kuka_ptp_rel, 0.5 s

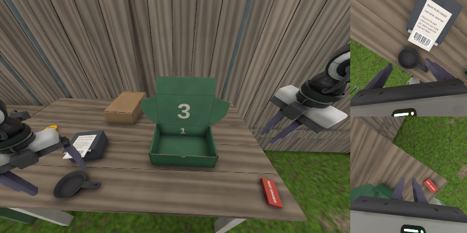R joints 121 68 -107 113 -82 89 -70, 440 -327 162, 18 0 -98, -90 -41 -16, 26. L joints 121 87 -117 126 -86 93 -100, 325 381 80, -2 0 -100, 66 -75 -1, 116. Torso joints 291. Base. Camera 156 1 471, 78 1 -62, 2 -100 0

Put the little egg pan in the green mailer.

R: PTP_REL {A1 0.00, A2 0.05, A3 0.00, A4 0.02, A5 -0.01, A6 -0.01, A7 -0.02}
L: PTP_REL {A1 -7.53, A2 -0.20, A3 -3.97, A4 0.00, A5 -6.91, A6 -9.22, A7 0.32}
